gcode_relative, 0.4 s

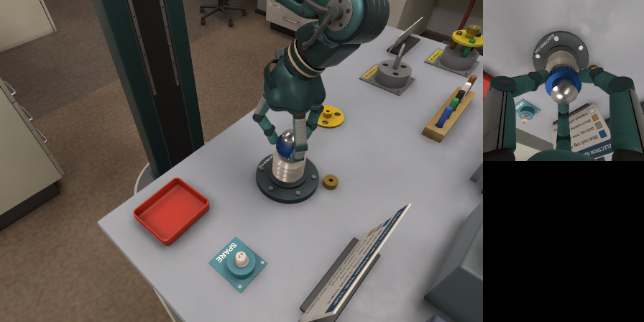R 556 -39 106, 6 3 -100, 88 48 7, 48, tips 0 -32 152, 28 16 152, -28 16 152. Base. Camera 831 -360 516, -53 40 -74, 62 79 -2

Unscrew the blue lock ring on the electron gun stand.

G91 G1 X0.7 Y0.1 Z0.1 A0.4 B0.2 C37.3 S33.2
